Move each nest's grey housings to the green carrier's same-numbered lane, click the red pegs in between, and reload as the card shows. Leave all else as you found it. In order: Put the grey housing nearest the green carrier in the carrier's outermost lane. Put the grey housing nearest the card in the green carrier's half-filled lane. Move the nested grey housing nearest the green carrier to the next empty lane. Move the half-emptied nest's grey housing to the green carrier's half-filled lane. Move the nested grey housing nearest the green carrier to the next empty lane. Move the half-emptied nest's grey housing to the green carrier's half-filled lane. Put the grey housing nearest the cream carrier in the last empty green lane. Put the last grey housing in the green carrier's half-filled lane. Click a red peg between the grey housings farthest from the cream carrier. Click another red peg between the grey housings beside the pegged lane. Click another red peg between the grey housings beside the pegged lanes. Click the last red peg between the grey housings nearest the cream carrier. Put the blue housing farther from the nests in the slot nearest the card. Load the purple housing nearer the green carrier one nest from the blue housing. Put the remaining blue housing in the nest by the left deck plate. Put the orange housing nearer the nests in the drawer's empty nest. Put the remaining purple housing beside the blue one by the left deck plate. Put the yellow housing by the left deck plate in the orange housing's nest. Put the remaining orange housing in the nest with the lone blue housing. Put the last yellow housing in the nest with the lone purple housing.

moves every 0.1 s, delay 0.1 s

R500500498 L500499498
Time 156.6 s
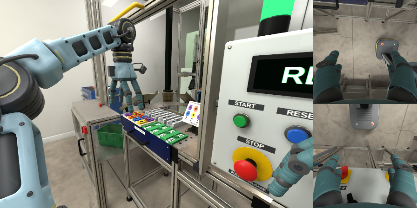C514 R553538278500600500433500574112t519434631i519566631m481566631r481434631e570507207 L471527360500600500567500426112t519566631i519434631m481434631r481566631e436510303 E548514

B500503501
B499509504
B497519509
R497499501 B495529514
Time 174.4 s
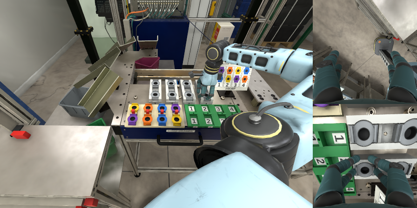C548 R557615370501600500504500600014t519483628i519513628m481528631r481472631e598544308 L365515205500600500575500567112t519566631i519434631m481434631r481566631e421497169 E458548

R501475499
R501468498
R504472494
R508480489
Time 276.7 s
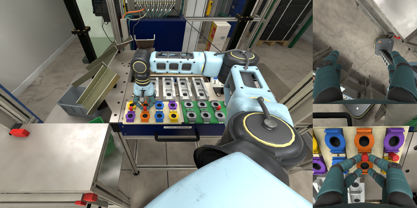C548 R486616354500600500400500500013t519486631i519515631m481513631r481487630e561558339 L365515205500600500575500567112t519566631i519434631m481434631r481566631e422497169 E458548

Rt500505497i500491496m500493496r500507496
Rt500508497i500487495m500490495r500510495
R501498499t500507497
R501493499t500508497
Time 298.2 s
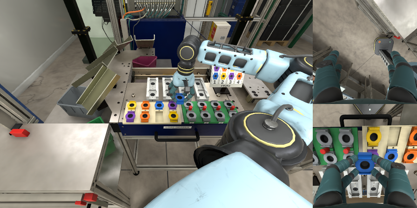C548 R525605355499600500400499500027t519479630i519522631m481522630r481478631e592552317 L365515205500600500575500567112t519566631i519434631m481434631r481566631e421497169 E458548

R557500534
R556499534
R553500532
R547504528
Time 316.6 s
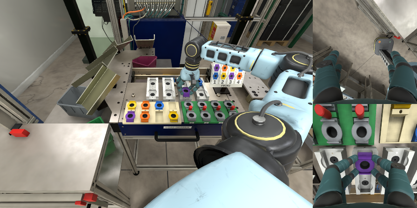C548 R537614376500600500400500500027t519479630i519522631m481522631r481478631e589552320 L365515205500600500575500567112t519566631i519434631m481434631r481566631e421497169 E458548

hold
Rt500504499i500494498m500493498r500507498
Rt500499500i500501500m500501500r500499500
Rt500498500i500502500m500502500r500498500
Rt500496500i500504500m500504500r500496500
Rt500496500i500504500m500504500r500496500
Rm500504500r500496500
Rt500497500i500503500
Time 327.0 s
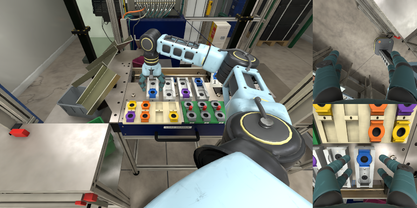C548 R493607374500600500400500499063t518460631i519539631m481539631r481461631e561559339 L365515205500600500575500567112t519566631i519434631m481434631r481566631e422497169 E458548

R488499469500501500500
R485501463
R485510463
R487521467
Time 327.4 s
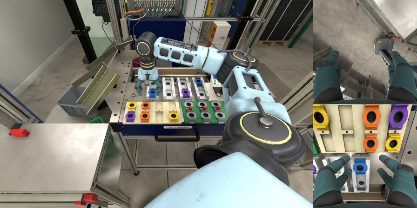C548 R489607365500600501400500500063t518460631i519540631m481539631r481460631e561559338 L365515205500600500575500567112t519566631i519434631m481434631r481566631e422497169 E458548

R490524474499501500500
R493520482
R497512489
hold
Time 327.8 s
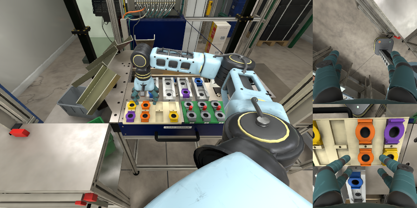C548 R486614358501600500400501501064t518460631i519540631m481539631r481460631e560562339 L365515205500600500575500567112t519566631i519434631m481434631r481566631e422497169 E458548

R500502497
hold
hold
hold
R501510499500499500500t500512500i500488500m500488500r500512500
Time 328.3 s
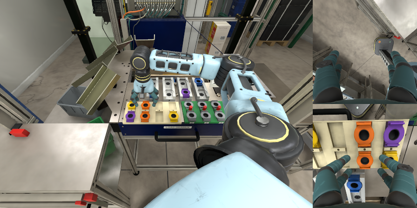C548 R486615357500600500400500501064t518460631i519540631m481539631r481460631e560562339 L365515205500600500575500567112t519566631i519434631m481434631r481566631e422497169 E458548

R501518499
R501519499t500512500i500488500m500488500r500512500
R501512500500499501500t500512500i500488500m500488500r500512500
Rt500506500i500494500m500495500r500506500
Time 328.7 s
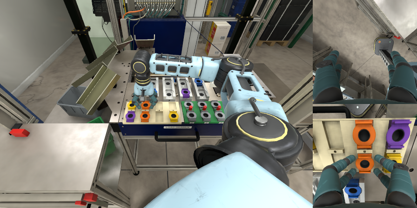C548 R486619357500600500400500500039t518473631i519528631m481528631r481472631e560563338 L365515205500600500575500567112t519566631i519434631m481434631r481566631e422497169 E458548

R501501499t500504499i500493499m500494499r500506499
Rt500506498i500489497m500489497r500511497
Rt500509497i500485495m500485495r500515495
Rm500486496
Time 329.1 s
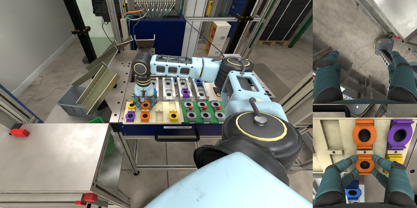C548 R486620357500600500400500500028t518478631i519522631m481522631r481478631e560564338 L365515205500600500575500567112t519566631i519434631m481434631r481566631e422497169 E458548

Rt500505499i500491498m500491498r500508498
Rt500505499
R501498499
R501493500
R501485500
R500475500
R501467500e498489502
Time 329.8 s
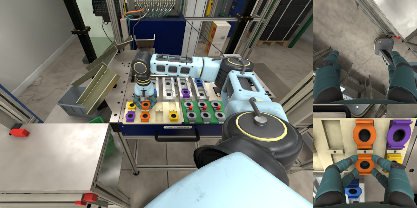C548 R486619357500600500400500500028t518478631i519522631m481522631r481478631e560563338 L365515205500600500575500567112t519566631i519434631m481434631r481566631e422497169 E458548

R504464504e498488502
R508467509e501488501
R514477518t500507498i500490497m500490497r500510497e506490499
R521487528t500506499i500491498m500491498r500509498e508493498
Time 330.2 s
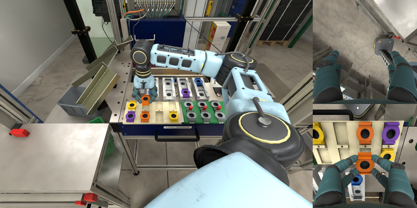C548 R486610357500600500400500500028t518478631i519522631m481522631r481478631e561560339 L365515205500600500575500567112t519566631i519434631m481434631r481566631e422497169 E458548

R529495538
R535498547i500491497
R540499554m500491497
R542499557t500506498i500489497m500490497r500510497
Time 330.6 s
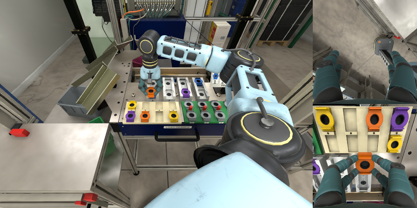C548 R492605366500600499400500500028t519478631i519522631m481522631r481478631e564558338 L365515205500600500575500567112t519566631i519434631m481434631r481566631e422497169 E458548

R542500557t500507498i500488496m500488496r500512496
R541500555t500508498i500487496m500487496r500513496
R536504548
R531509540502501499500
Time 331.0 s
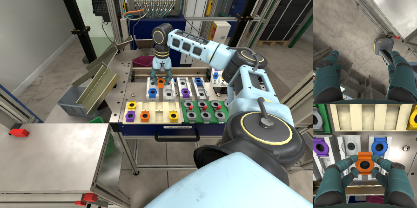C548 R506605386499600498400499500027t519478631i519522631m481522631r481478631e565558337 L365515205500600500575500567112t519566631i519434631m481434631r481566631e422497169 E458548

R523513530
R516515520
R509511512
hold
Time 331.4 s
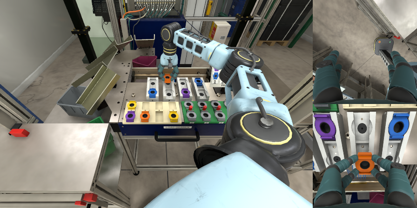C548 R514608396500600499400500500027t519478631i519522631m481522631r481478631e563559338 L365515205500600500575500567112t519566631i519434631m481434631r481566631e422497169 E458548

Rt500505498i500491497m500492497r500508497
hold
hold
hold
hold
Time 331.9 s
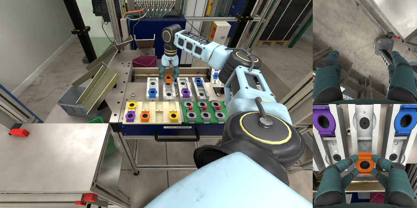C548 R516610398500600500400500500028t519478630i519522631m481522630r481478630e563559338 L365515205500600500575500567112t519566631i519434631m481434631r481566631e422497169 E458548

hold
hold
R500499498
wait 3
R501503499
R501506498
R501509498
R500510498
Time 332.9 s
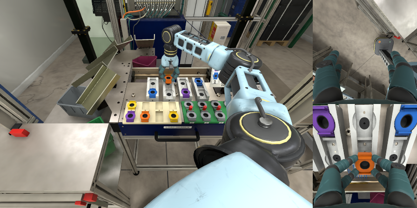C548 R515611398500600500400500500028t519478630i519522631m481522630r481478630e563559338 L365515205500600500575500567112t519566631i519434631m481434631r481566631e422497169 E458548

R500507499
R500504499
hold
hold
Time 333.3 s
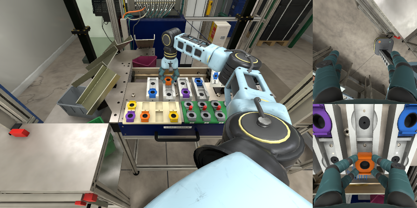C548 R515614398500600500400500500028t519478630i519522631m481522630r481478630e563560338 L365515205500600500575500567112t519566631i519434631m481434631r481566631e422497169 E458548

hold
Rt500504499i501493498m501494498r501507498
Rt500501500i500498500m500498500r500502500
Rt500499500i500501500m500501500r500499500
Rt500497500i500503500m500503500r500497500
Rt500496500i500505500m500504500r500496500
Ri500504500
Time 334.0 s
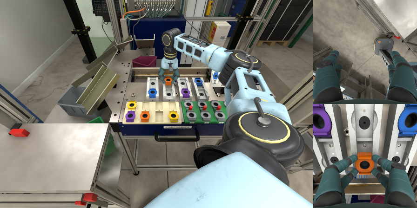C548 R515614398500600500400500500031t519476631i519523631m481524631r481476631e563560338 L365515205500600500575500567112t519566631i519434631m481434631r481566631e422497169 E458548

hold
Ri500502500
Rm500501500
hold
Ri500501500
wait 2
R501492499t500488500i500513500m500512500r500488500
R501484499t500487500r500487500
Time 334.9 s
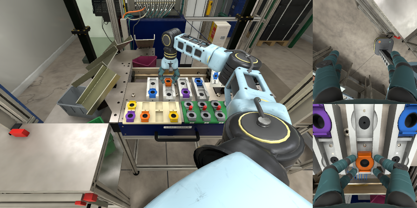C548 R515614398500600500400500500038t519473631i519528631m481527631r481473631e563560338 L365515205500600500575500567112t519566631i519434631m481434631r481566631e422497169 E458548

R500478499m500511500
R500478498i500504500
R497484494
R493491489
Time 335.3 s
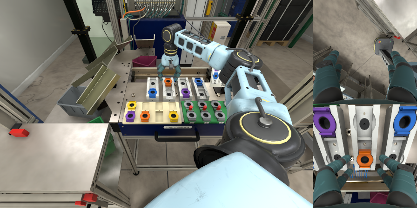C548 R515609398500600500400500500063t519461631i519540631m481539631r481461631e563559338 L365515205500600500575500567112t519566631i519434631m481434631r481566631e422497169 E458548

R486496481e502496500
R479498473
R470499462
R464499453
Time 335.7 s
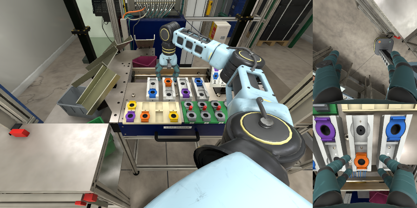C548 R513607395500600500400500500063t519461631i519540631m481540631r481461631e564558337 L365515205500600500575500567112t519566631i519434631m481434631r481566631e422497169 E458548

R459499446
R456499443
R455500441
R454500440
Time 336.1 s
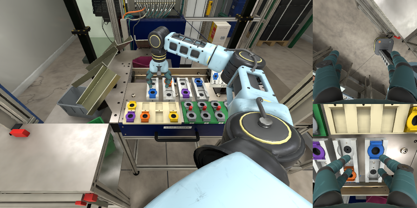C548 R500607379501600501400501500063t519461631i519540631m481540631r481461631e564559337 L365515205500600500575500567112t519566631i519434631m481434631r481566631e422497169 E458548

R454500440e478503507
R454500440
R456500442
R458501445
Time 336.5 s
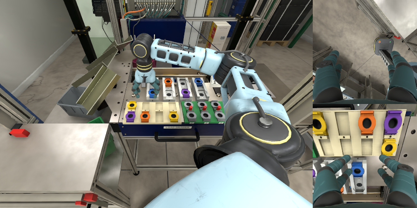C548 R487607363501600501400500501063t519461631i519540631m481540631r481461631e558560339 L365515205500600500575500567112t519566631i519434631m481434631r481566631e422497169 E458548

R463510452
R469520460
R477524469
R485520478
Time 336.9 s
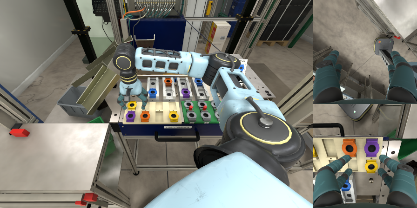C548 R475608347501600501400501500063t519461631i519540631m481540631r481461631e549562341 L365515205500600500575500567112t519566631i519434631m481434631r481566631e422497169 E458548

R492512487
hold
R499502497
hold
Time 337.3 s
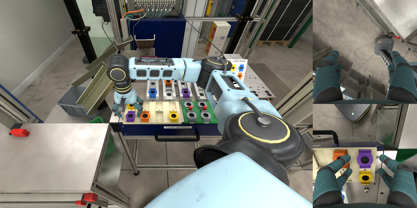C548 R469614341500600500400500500063t519461631i519540631m481540631r481461631e546565341 L365515205500600500575500567112t519566631i519434631m481434631r481566631e422497169 E458548

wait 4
R502500500
hold
hold
hold
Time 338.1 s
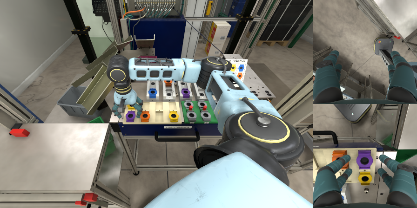C548 R469615340500600500400500500063t519461631i519540631m481540631r481461631e546565341 L365515205500600500575500567112t519566631i519434631m481434631r481566631e422497169 E458548

R501510500t500507500i500494500m500494500r500506500
R502518500t500513500i500488500m500488500r500513500
R502519500i500488500m500488500
Rt500512500i500488500m500488500r500512500
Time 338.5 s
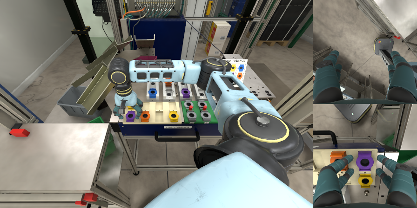C548 R469617341500600500400500500052t519467631i519535631m481535631r481465631e546566341 L365515205500600500575500567112t519566631i519434631m481434631r481566631e422497169 E458548

Rt500511500i500488500m500488500r500512500
Rt500501500i500497500m500498500r500502500
Rt500503499i500493498m500493498r500507498
Rt500507498i500488496m500488497r500511497
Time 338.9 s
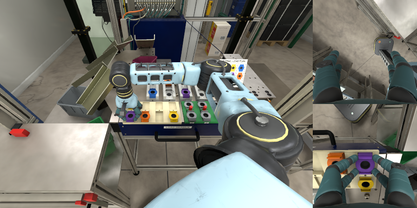C548 R469620341500600500400500500030t519478631i519524631m481524631r481477631e546567341 L365515205500600500575500567112t519566631i519434631m481434631r481566631e422497169 E458548

Rt500510497i500486495m500486496r500513496
Ri500487496
hold
R501498500r500512496
R501493500t500508498
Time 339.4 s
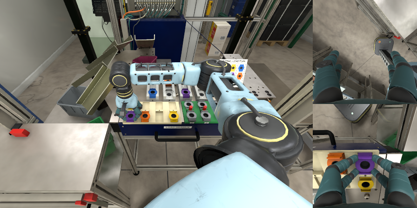C548 R469620341500600500400500500027t519479630i519522630m481522630r481478630e546567341 L365515205500600500575500567112t519566631i519434631m481434631r481566631e422497169 E458548

R501485500
R501475499e498489502
R501467500e498487502
R503464504e499486502
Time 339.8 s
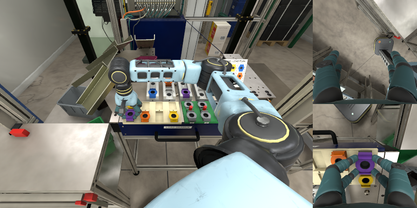C548 R470615341500600500400500500027t519479630i519522630m481522630r481478630e546566341 L365515205500600500575500567112t519566631i519434631m481434631r481566631e422497169 E458548

R506467511e502486502
R510477521
R514487532
R519495544
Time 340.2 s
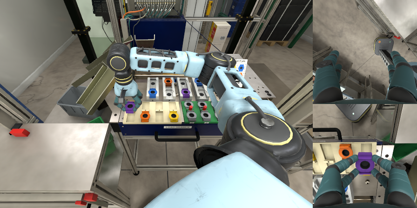C548 R471606345500600500400500500027t519479630i519522630m481522630r481479630e547561342 L365515205500600500575500567112t519566631i519434631m481434631r481566631e422497169 E458548

R524498554
R527499561
R529499565
R530499568
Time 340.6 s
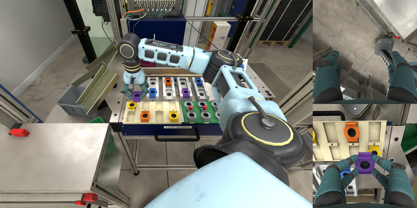C548 R477605358500600500400500500027t519479630i519522630m481522630r481479630e551560341 L365514205500600500575500567112t519566631i519434631m481434631r481566631e422497169 E458548

R531500568
R530500566
R528501562
R525504555
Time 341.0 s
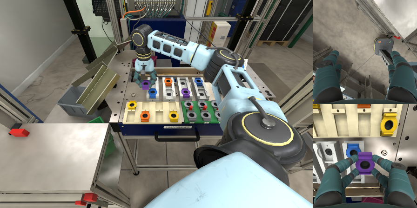C548 R487605382500600499400500500027t519479630i519522630m481522630r481479630e551559341 L365514205500600500575500567112t519566631i519434631m481434631r481566631e422497169 E458548

R521509546e485497502
R516513534
R511514524
R506511513
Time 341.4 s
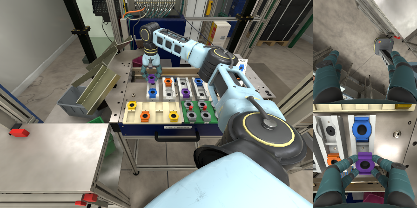C548 R493608396500600499400500500027t519479630i519522630m481522630r481479630e547559341 L366515205500600500575500567112t519566631i519434631m481434631r481566631e422497169 E458548

hold
hold
hold
hold
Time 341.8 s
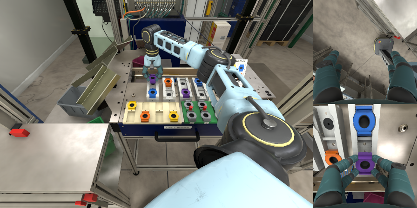C548 R494611398500600500400500500027t519479630i519522630m481522630r481479630e546559342 L366515205500600500575500567112t519566631i519434631m481434631r481566631e422497169 E458548

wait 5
R501502499500499500500
R501505499
R501509499
R501510499
